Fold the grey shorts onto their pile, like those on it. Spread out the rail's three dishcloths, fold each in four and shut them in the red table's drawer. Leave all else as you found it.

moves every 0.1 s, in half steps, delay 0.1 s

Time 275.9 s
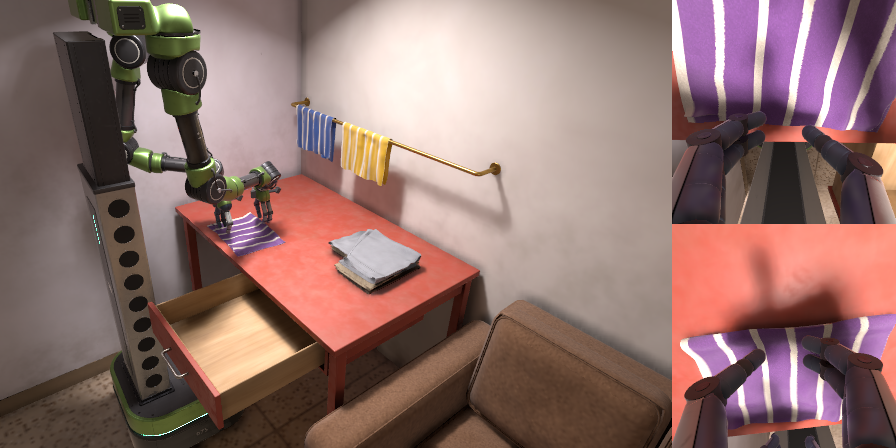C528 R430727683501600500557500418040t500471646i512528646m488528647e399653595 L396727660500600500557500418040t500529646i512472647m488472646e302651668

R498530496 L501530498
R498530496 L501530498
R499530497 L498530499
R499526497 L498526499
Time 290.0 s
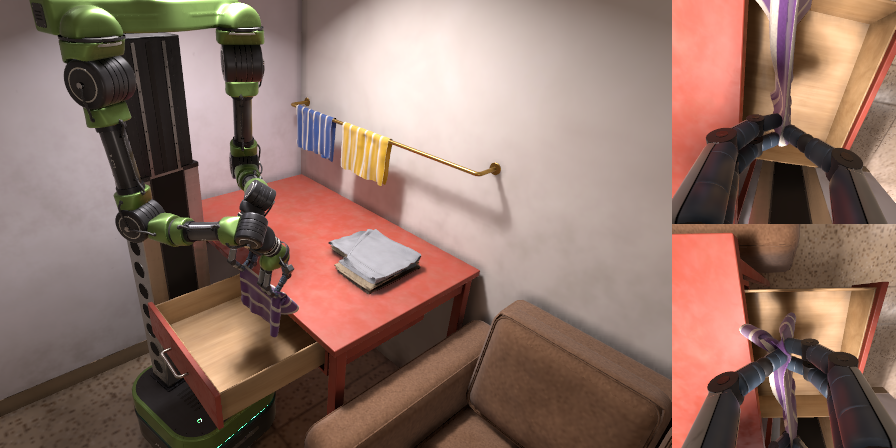C528 R462702521500600500427500432000t500495642i512508645m488509645e368654536 L435701551500600500428500431001t500507642i512490645m488489645e421652644

R496538487499506499500 L503540494500506500500
R498544491500504500500 L503544497
R499548493 L501548499499504499500
R500550494500502500500 L501550499
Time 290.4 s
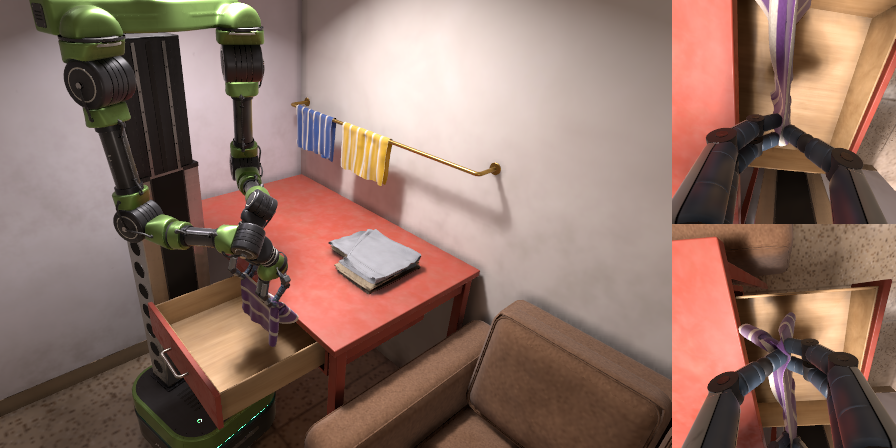C528 R461708518500600500424500435000t500495642i512508645m488508645e367654536 L436708549500600501425500434001t500507642i512490645m488489645e422653642

R500552494 L501554499
R500554497499502499500 L501554499
R500554497499502499500 L500556500
R500552500 L500554500500502500500
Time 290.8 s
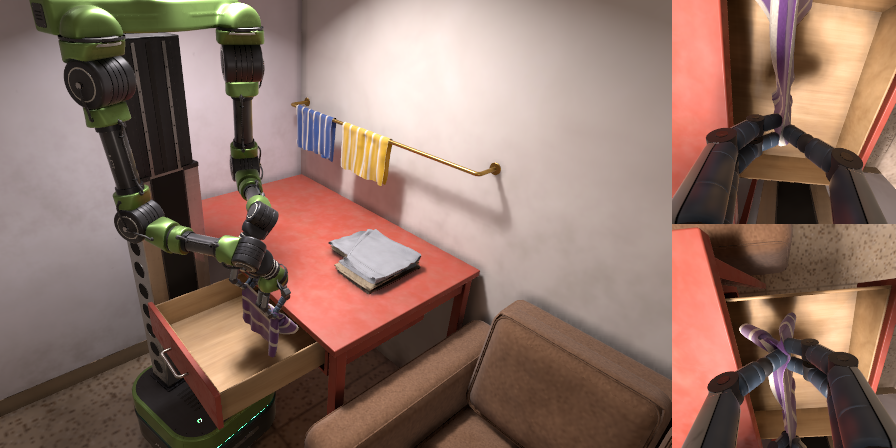C528 R462718517500600500423500436000t500495642i512508645m488508645e368654536 L436718548500600500424500435001t500507642i512490645m488489645e422653641

R500550500 L499552501
R500548500 L499550501
R499546499 L499548501
R499542499 L499542501
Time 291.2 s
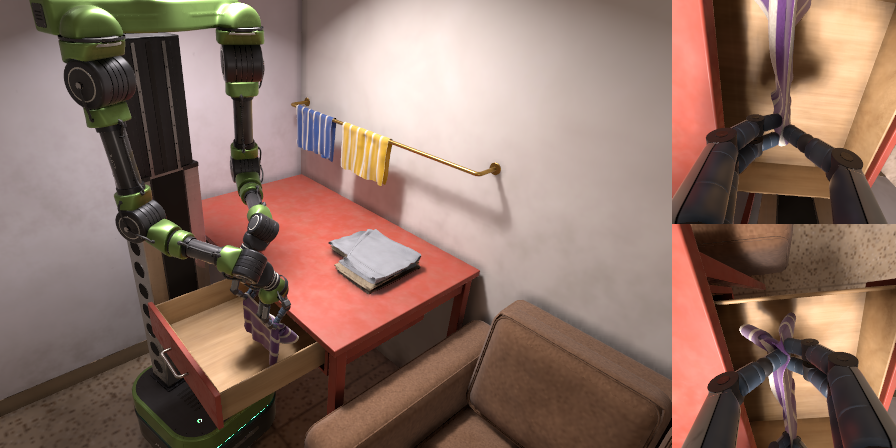C528 R462727517500600500423500436000t500495642i512508645m488508645e369654535 L436727548500600501423500436001t500507642i512490645m488489645e423653639

R499534499 L499534501
R500524500 L499526501
R500516500 L499518501
hold
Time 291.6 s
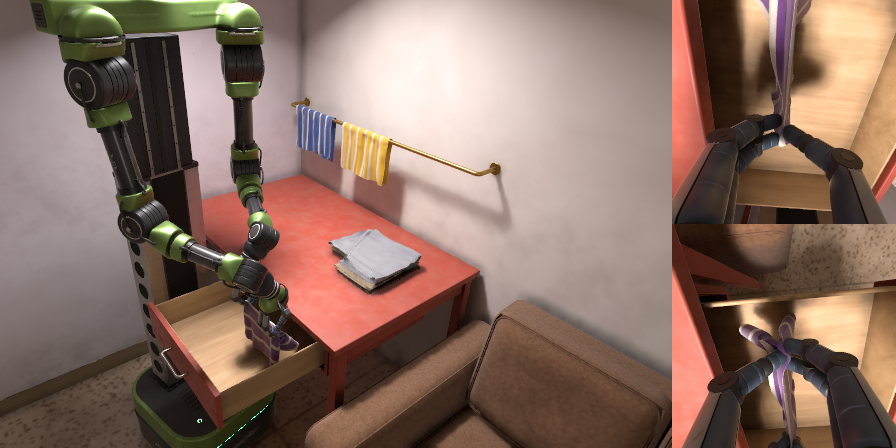C528 R462734517500600500423500436000t500495642i512508645m488508645e371654535 L436734548500600501423500436001t500507642i512490645m488489645e423654637

L499504501
R499500501
hold
hold
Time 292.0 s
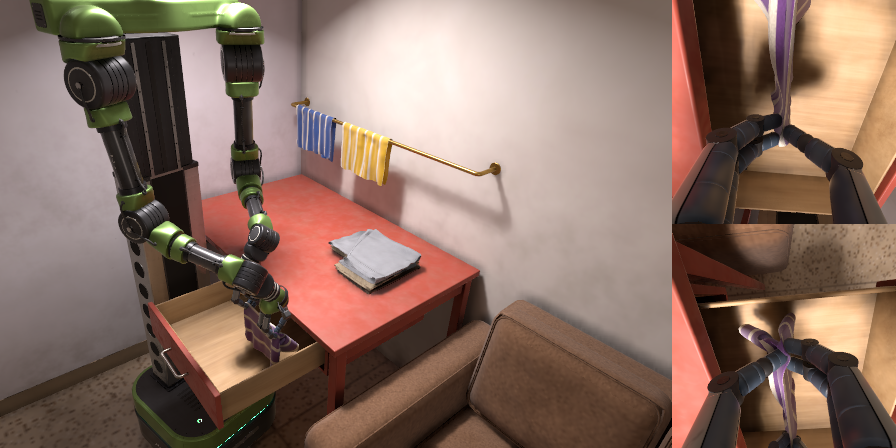C528 R462735517500600500423500436000t500495642i512508645m488508645e371654534 L436735548500600500424500436001t500507642i512490645m488489645e424654637

hold
R503500503 L501500504
R505500506 L504500507
R511502509 L511502512
R515502513 L513502515
R516504515 L515504516
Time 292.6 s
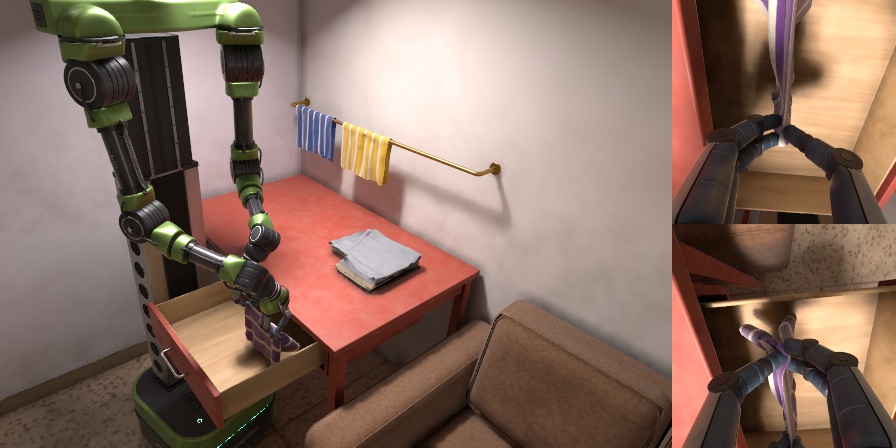C528 R463735518500600500423500436000t500495642i512508645m488508645e372654534 L437735548500600500423500436001t500507642i512490645m488489645e423654637

R516506515 L515506516
R514506512 L512508513
R510506508 L508508509
R501506501 L500506503
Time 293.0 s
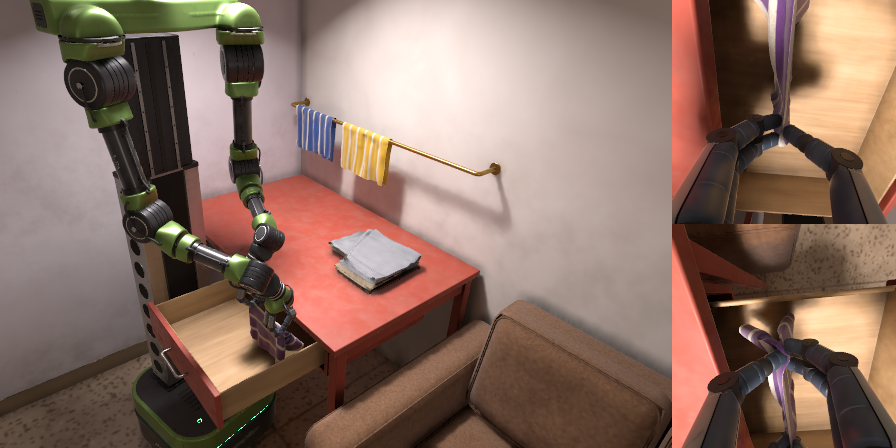C528 R466737520500600500423500436000t500495642i512508645m488508645e375653534 L441737551500600500424500436001t500507642i512490645m488489645e422654638

R492506494 L492506497
R482506486 L482506489
R474506480 L474506483
R469506474 L467506476
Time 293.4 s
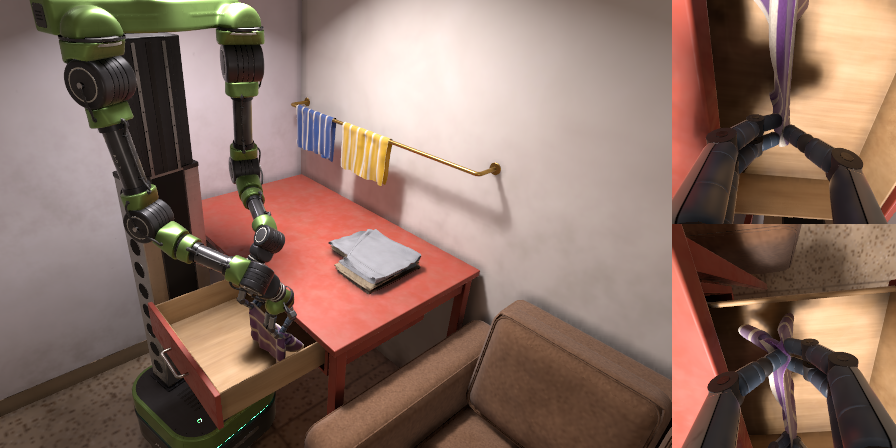C528 R465738519500600500423500436000t500495642i512508645m488508645e374653534 L440738551500600500424500436001t500507642i512490645m488489645e423654637

R465506470 L463506471
R462508470 L462508470
R462508470 L460508471
R464510473 L462510473
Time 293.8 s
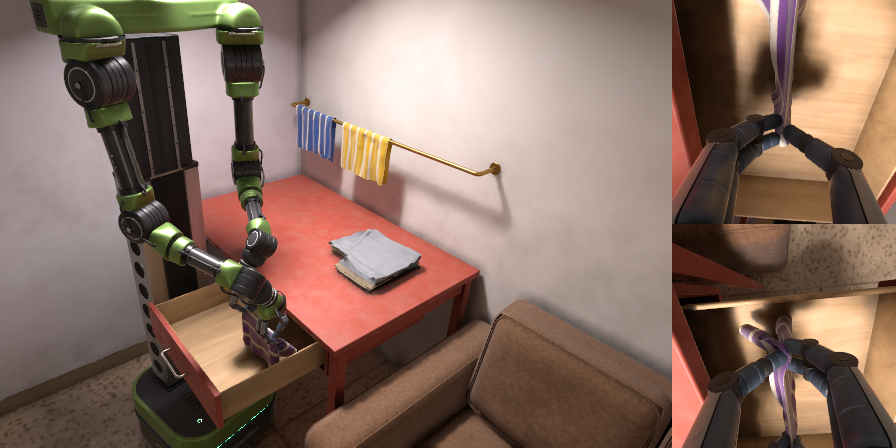C528 R459739514500600500423500436000t500495642i512508645m488508645e370654534 L433739545500600501423501436001t500507642i512490645m488489645e425654634

R464510473 L463510474
R466514474 L464514476
R466516474 L466516474
R467520473 L464518473
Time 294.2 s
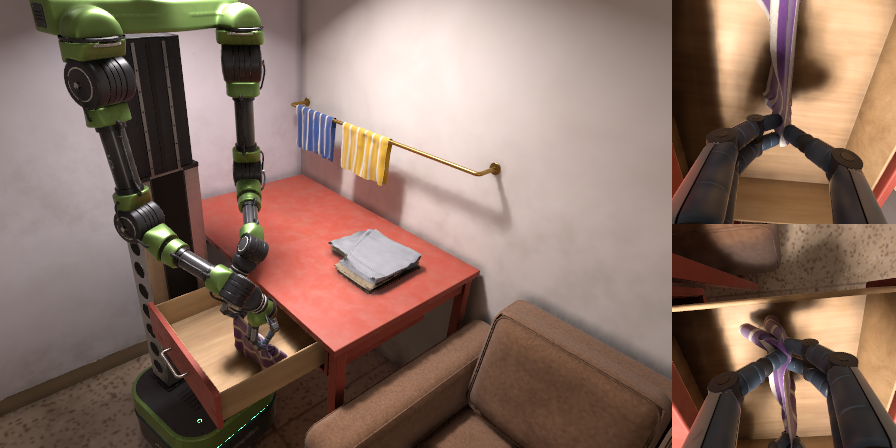C528 R453741510500600500423500436000t500495642i512508645m488508645e367654534 L428741541501600501424501436001t500507642i512490645m488489645e426654631

R467522473 L464520473
R469524474 L466522474
R470524476 L467524476
R471524477 L470526479
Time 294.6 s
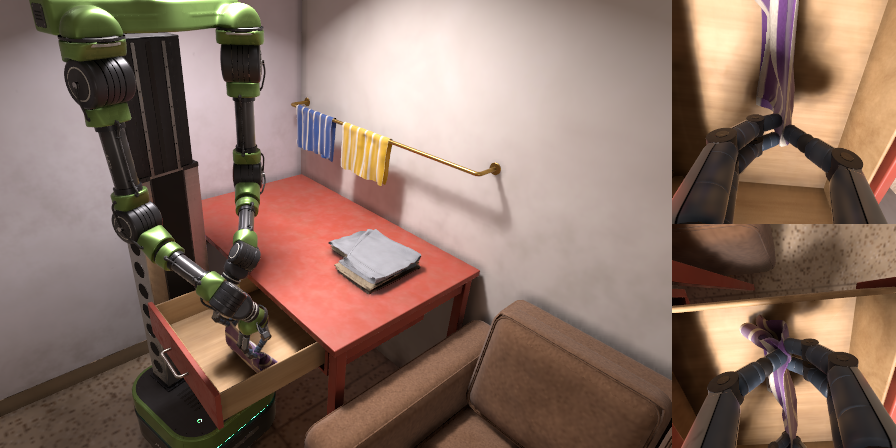C528 R448745505500600500423500436000t500495642i512508645m488508645e366654534 L423745536501600501423501436001t500507642i512490645m488489645e428655626

R473526479 L471526480
R474530480 L473530482
R475532482 L473532482
R478534482 L475534482
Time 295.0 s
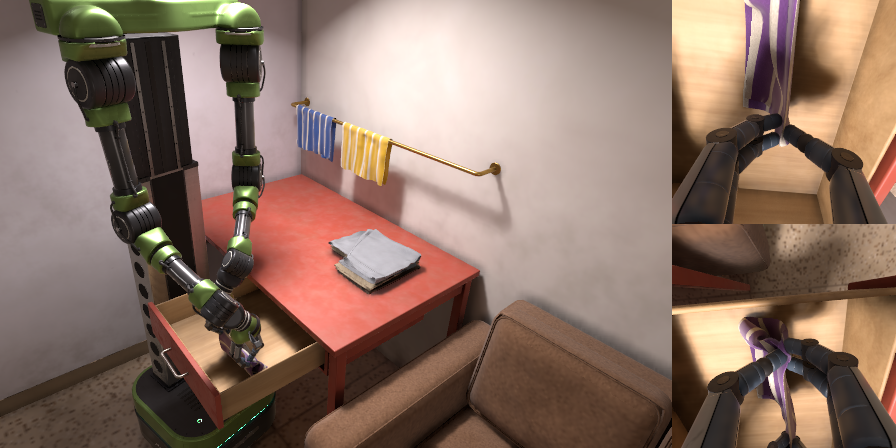C528 R443750501500600500423500436000t500495642i512508645m488508645e366654533 L418750532500600501424501436001t500507642i512490645m488489645e428655620

R480534483 L477534483
R481536485 L479536486
R482536486 L481536488
R485534489 L482534489
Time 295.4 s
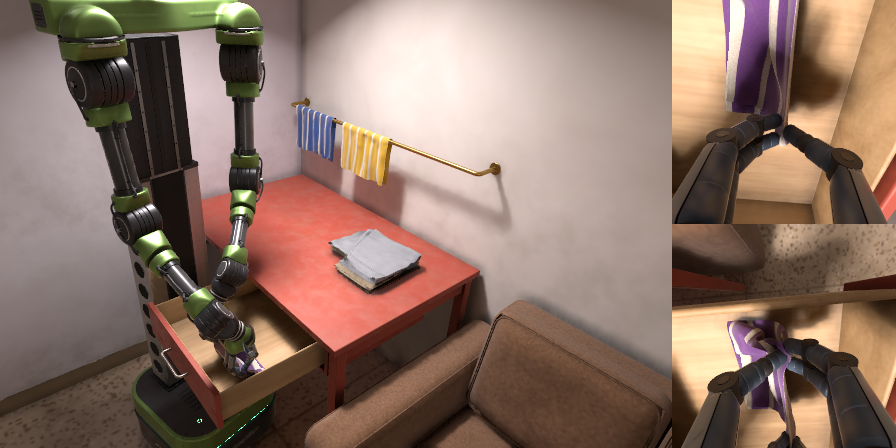C528 R439757498500600500423500436000t500495642i512508645m488508645e369654531 L414757529500600501424501436001t500507642i512490645m488489645e427654611

R486532491 L483534491
R488530492 L485530492
R492526494 L489526494
R496518496 L492518497
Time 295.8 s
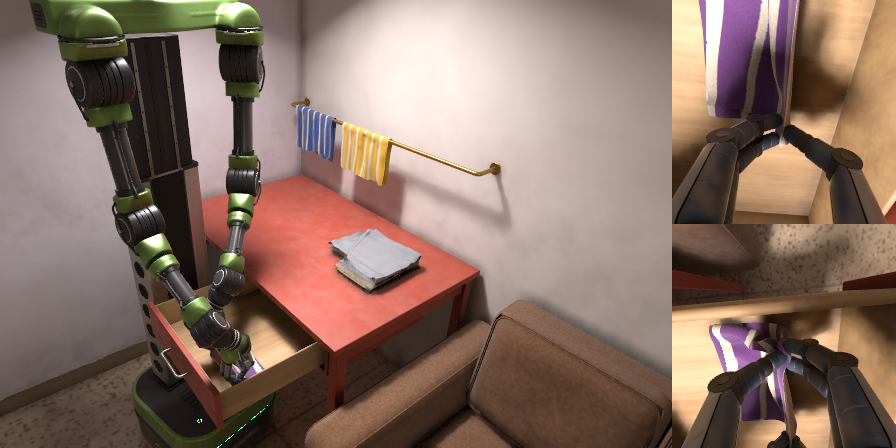C528 R436763496500600500423500436000t500495642i512508645m488508645e371653528 L411763527500600501423501436001t500507642i512490645m488489645e427653606

R496512498 L494512497
L496506501
hold
hold
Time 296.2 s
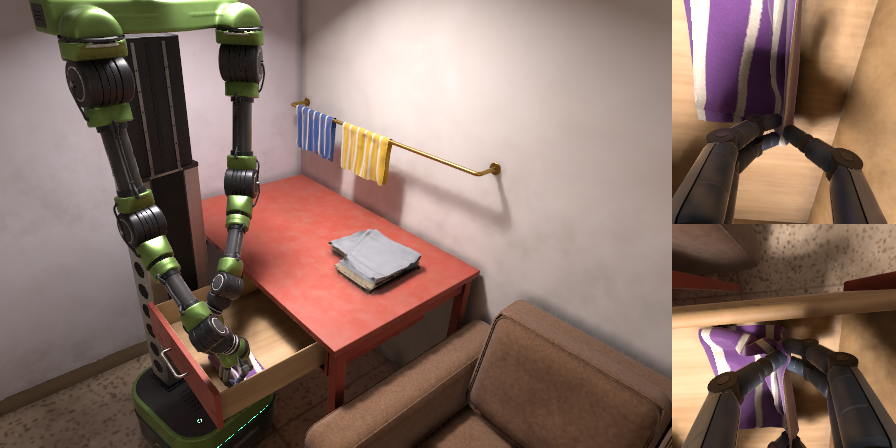C528 R436766495500600500423500436000t500495642i512508645m488508645e373653526 L411766527500600501424501436001t500507642i512490645m488489645e427652602

hold
R500502500 L497502500
R497506497 L496506498
R496510496 L493510495
R493514495 L490514495
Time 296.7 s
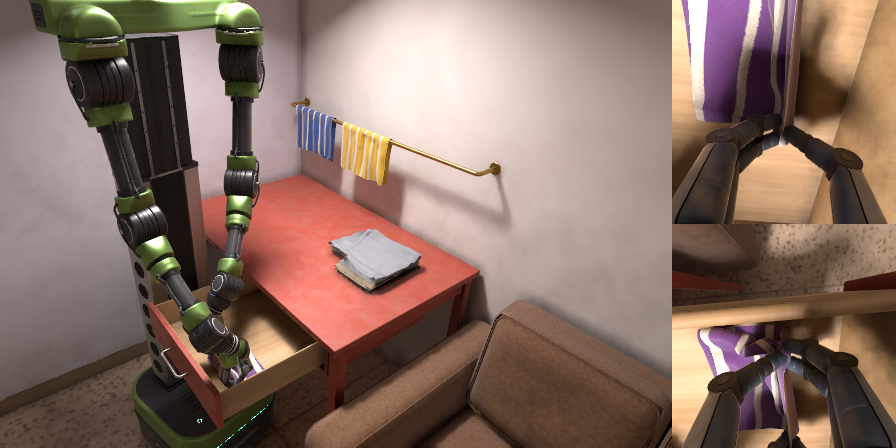C528 R435767495500600500423500436000t500495642i512508645m488508645e374652525 L410766526500600500424500436001t500507642i512490645m488489645e426651600

R490516495 L489518494
R490516495 L489518494
R492514494 L492514497
R494510497 L494510500
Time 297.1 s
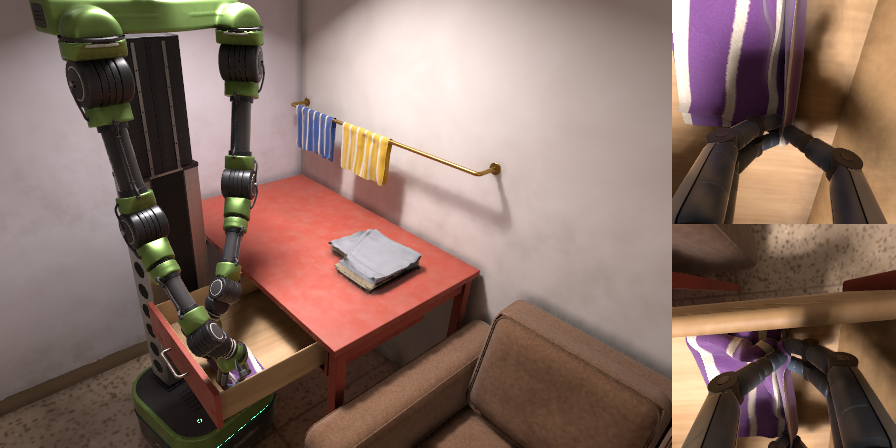C528 R434769494500600500423500436000t500495642i512508645m488508645e375652524 L409769525500600500423500436001t500507642i512490645m488489645e426650594

R496506498 L496506501
hold
Lt500484491
hold
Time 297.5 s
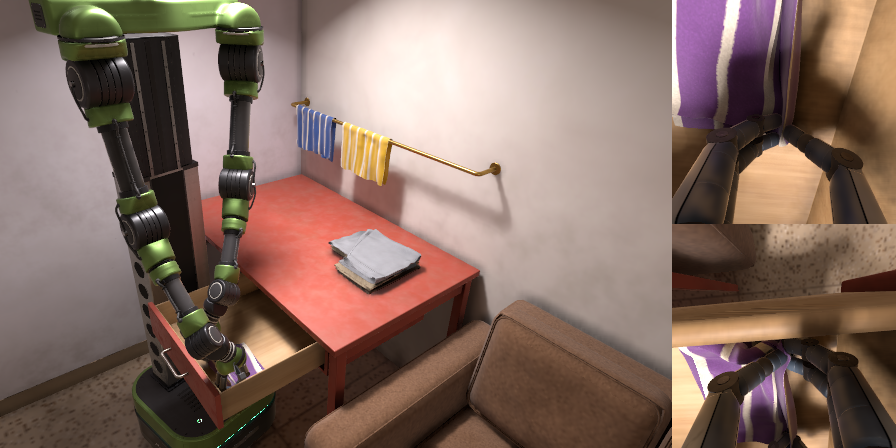C528 R433771493500600500423500436000t500495642i512508645m488508645e377651522 L408771524500600500424500436001t500507642i512490645m488489645e425648591

hold
Rt500513493i500488494m500488494 Lt500486493i500513494m500513494
Rt500501499i500498498m500498498 Lt500498499i500503498m500503498
Rt500487503i500510501m500509501 Lt500511503i500492501m500493501
Rt500482504i500514502m500513502 Lt500515503i500488501m500489501
R500500503t500481504i500515502m500514503 Lt500516503i500488502m500488502
Rt500489502i500509501m500508501 Lt500509501i500493501m500493501
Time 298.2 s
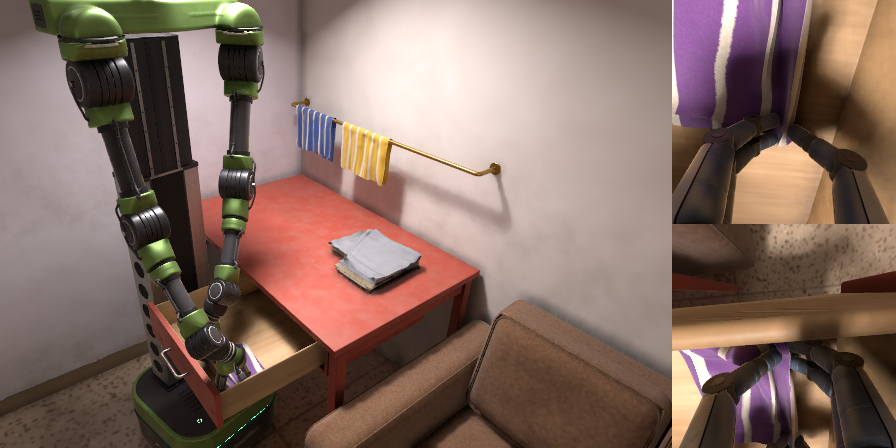C528 R434771493500600500423500436012t500485644i512515646m488515645e377651522 L408771525500600501424501436014t500515644i512484646m488484646e425648591

Rt500497500i500503500m500503500 Lt500503500i500498500m500498500
hold
Ri500499500 Lt500499500
R499498501t500501500 L500498500
R497498500 L497498500
L496498498
R497498500
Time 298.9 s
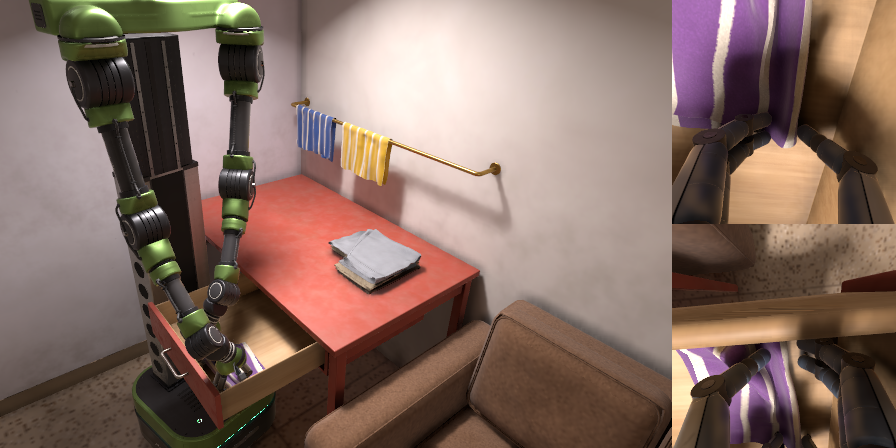C528 R433771493500600500423500436028t500477645i512522647m488522646e377651522 L408771525500600500423500436028t500523645i512478646m488478646e425648591

R497498500 L497498500
R496496498 L497496500
R496490498 L497490500
R497480500 L497482500
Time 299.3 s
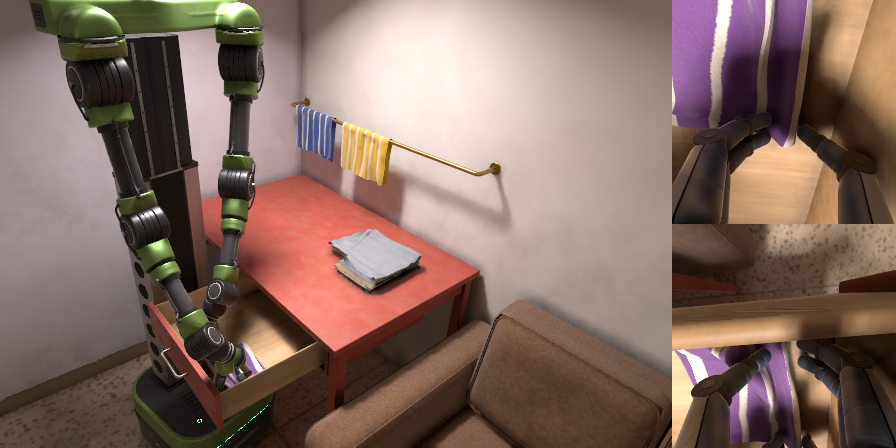C528 R433771493500600500423500436028t500477646i512522647m488522646e376651522 L407771524500600500424500436028t500523645i512478646m488478646e425648590

R497470500 L496470498
R496460501 L494460500
R497450500 L496448498
R498444504 L497442500t500503500
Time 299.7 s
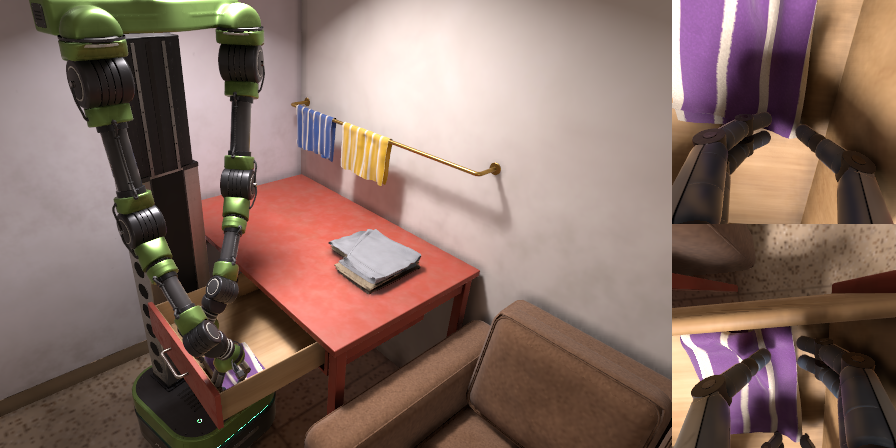C528 R432766492500600500423500436028t500477646i512522647m488522646e372653526 L407767524500600500423500436026t500521645i512478646m488478646e425651597

R501440504 L500438503
R504440507 L503438506t500504501
R508440509 L505438512t500501500
R509440513 L511440515
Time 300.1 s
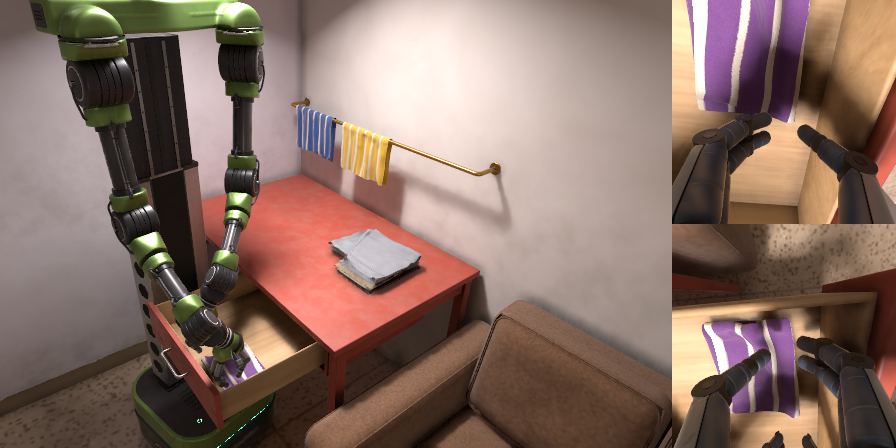C528 R433755493500600500423500436028t500477646i512522647m488522646e364654533 L407755524500600500423500436029t500524646i512478646m488478646e426654610

R512440516 L513440518t500499500
R515440519 L515442522
R517442522 L516442523
R519446521 L516446523
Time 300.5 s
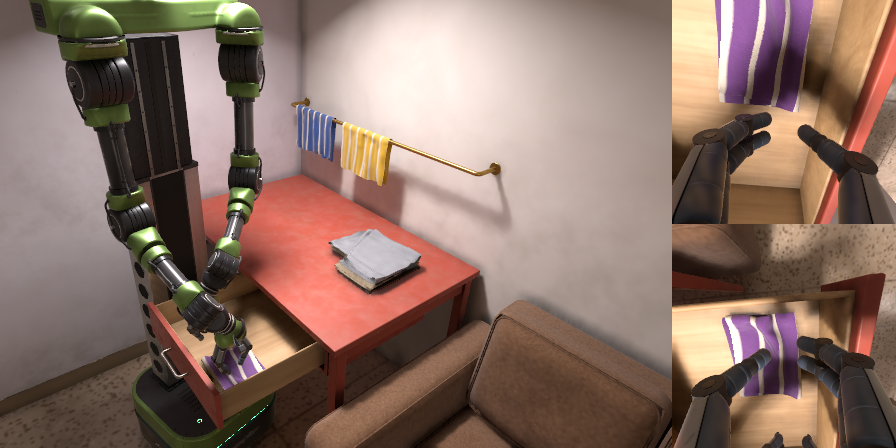C528 R435744496500600499423500436028t500477646i512522647m488522646e361655537 L409744527500600500423500436028t500524645i512478646m488478646e427655619

R519454521 L517454522
R515464519 L515464519
R512474513 L511474515
R508482509 L507484510
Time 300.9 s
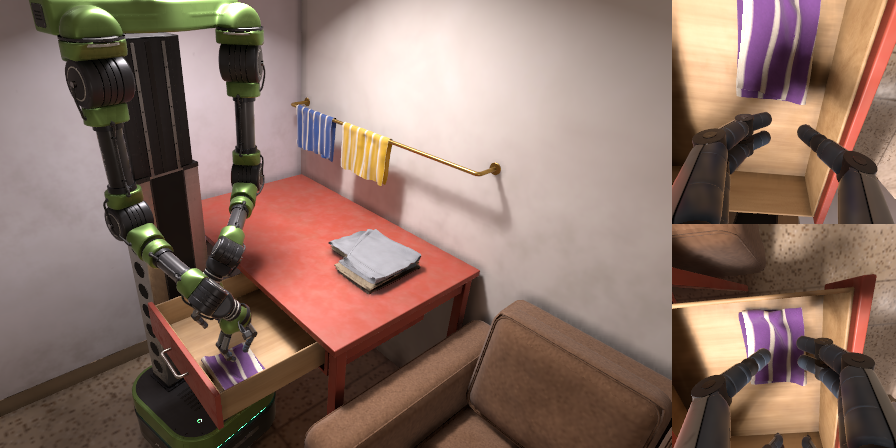C528 R438737499500600499423500436028t500477646i512522647m488522646e359655538 L412737531500600500423500436028t500523646i512478646m488478646e428655624

hold
R500496503 L500496503
hold
hold
hold
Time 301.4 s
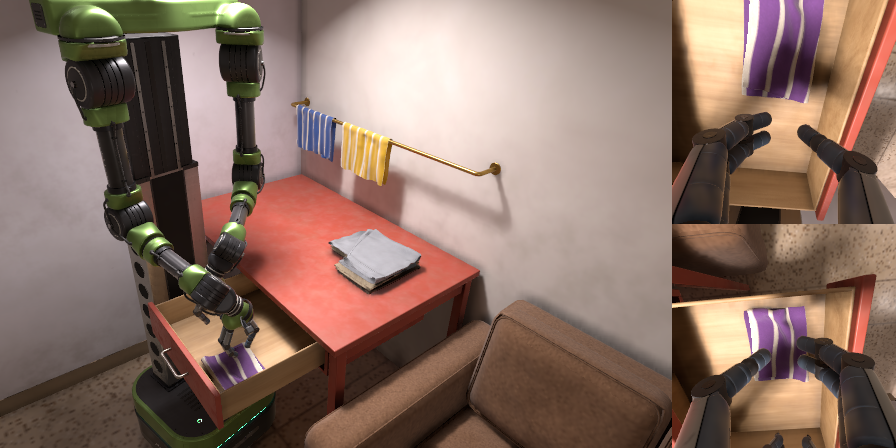C528 R439735500500600500423500436028t500477646i512522647m488522646e359655538 L413735532500600500424500436028t500523646i512478646m488478646e428655626

R503496494496498498500t500496500i500504500m500504500 L506500497499500496500t500504500i500496500m500496500
R508494485492496494500 L516498491496502490500
R517490471483492491500 L533498480492504483500t500503500
R523490457477488486500 L551496473491508476500
R531486448468486483500 L567496466489508470500
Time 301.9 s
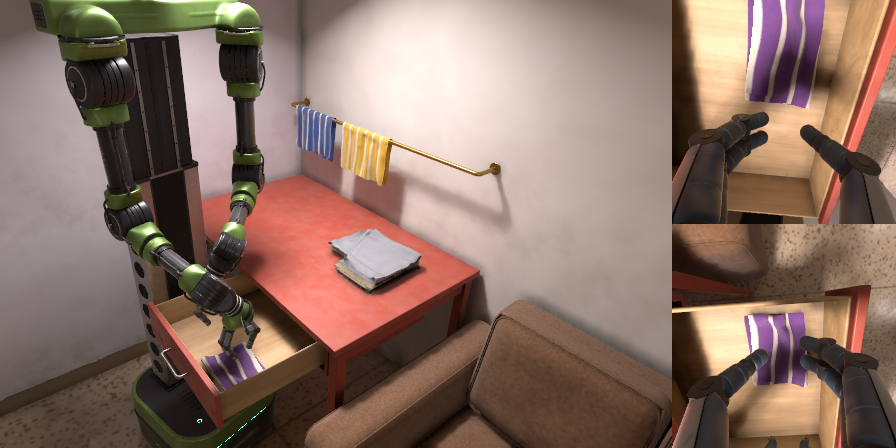C528 R440734497503600495424499435035t500473646i512525647m488526647e359655538 L416735530505600498423503436035t500527646i512475646m488475646e428655625

R532484441467484481500 L577492462489510464500
R534480439464484481500 L580490463488510463500
R534476439463482483500 L578484461489510461500
R532472441461482484500 L577480462489510461500
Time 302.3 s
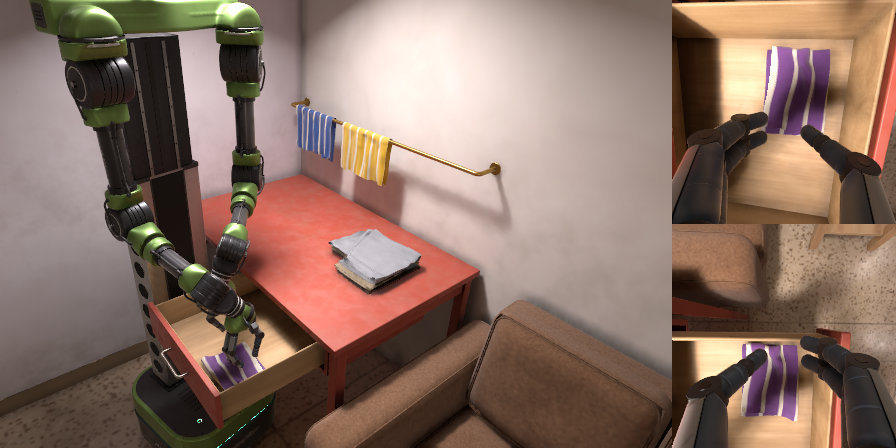C528 R446732486515596477430494428036t500473646i512526647m488526647e360655538 L429734523525597491421515440036t500527646i512474646m488474646e428655622

R532470441461482484500 L578476464492510461500
R531466442462482486500 L577474465492512461500
R531464445461482487500 L577472465492512461500
R529460446459482488500 L574468465492512461500
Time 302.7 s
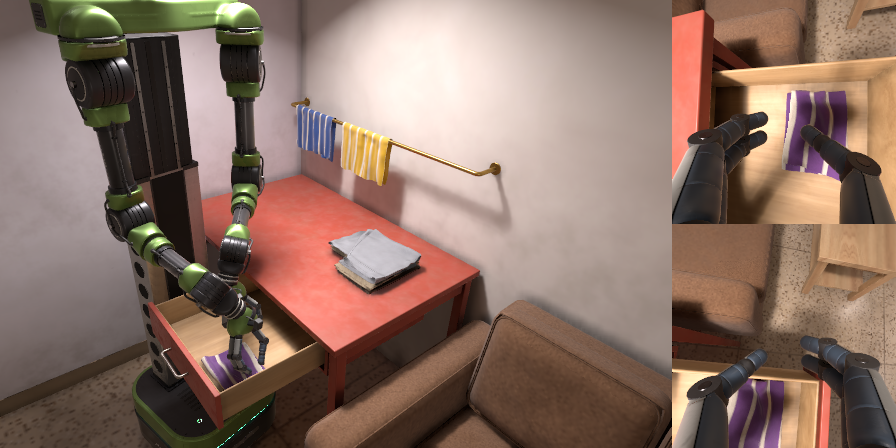C528 R453727475527587458438483424036t500473646i512526647m488526647e361655537 L444730516545588484422530444036t500527646i512474646m488474646e428655619

R529458449459484488500 L574466468495510462500
R528456450461484490500 L572460469495510462500
R526454452461484490500 L571458468496512460500
R525452453459484491500 L569454469498512462500
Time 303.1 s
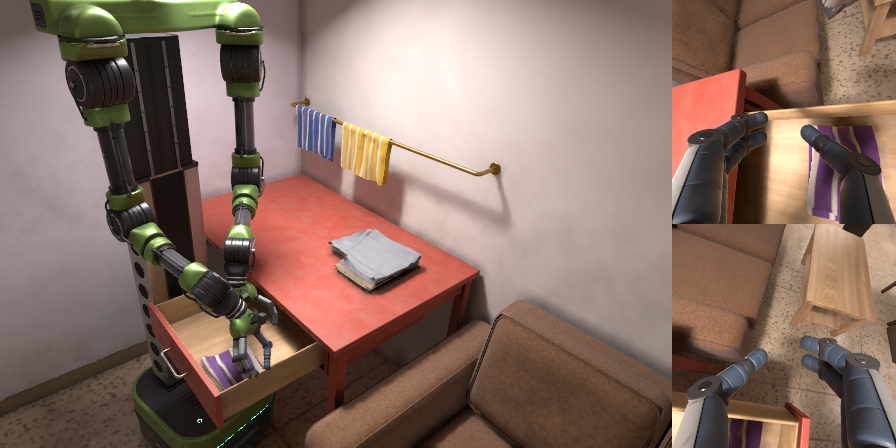C528 R458719465538572442444468423036t500473646i512526647m488526647e361655536 L457724510563574477427545448036t500527646i512474646m488474646e428654616

R525450456458484492500 L566454472498512462500
R523448460459484494500 L564452472498510462500
R523448463459484494500 L561450472499510460500
R521446464458484495500 L559446473500510462500
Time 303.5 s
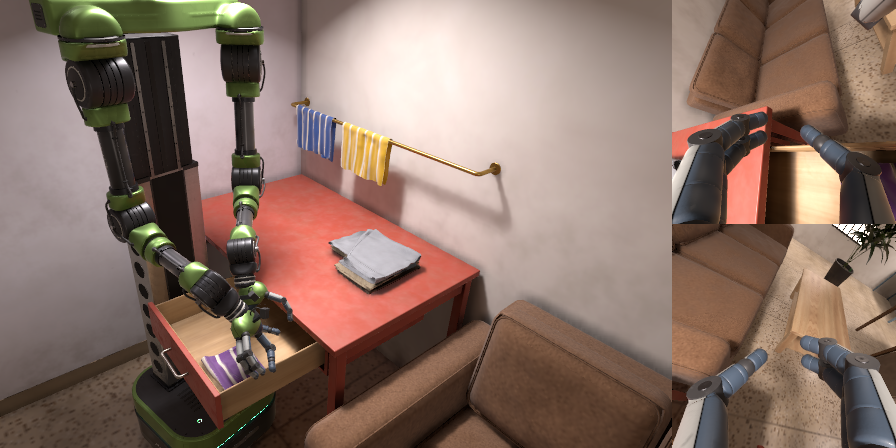C528 R463711456548554431450452428036t500473646i512526647m488526647e362655536 L470716504576558471436560452036t500527646i512474646m488474646e429654613

R520446466458484495500 L558446474502510460500
R518444470458484498500 L556444476503510462500
R518444473458486498500 L554442476503512462500
R518444475459486500500 L549442477503512462500
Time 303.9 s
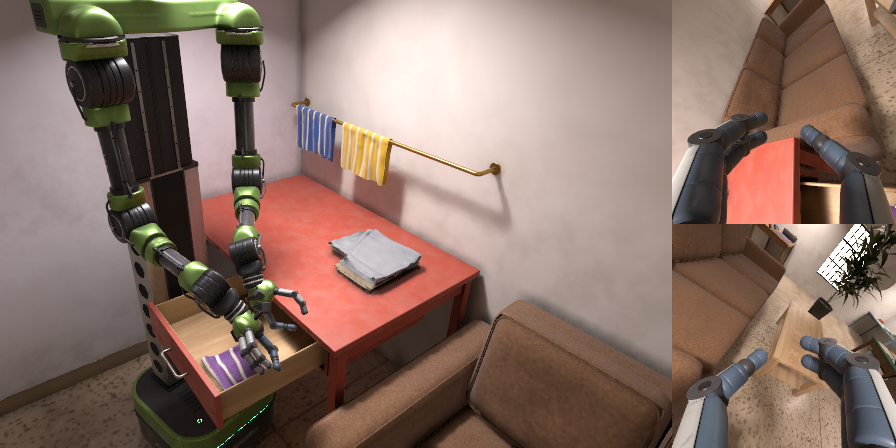C528 R468699449557532424456434439036t500473646i512526647m488526647e363654535 L482705498586536465451576457036t500527646i512474646m488474646e430653609

R517444477459486500500 L548442478503510462500
R515444481457486501500 L545440478505510461500
R514444482457488501500 L542438478506508462500
R513442485456488502500 L538438479506508462500
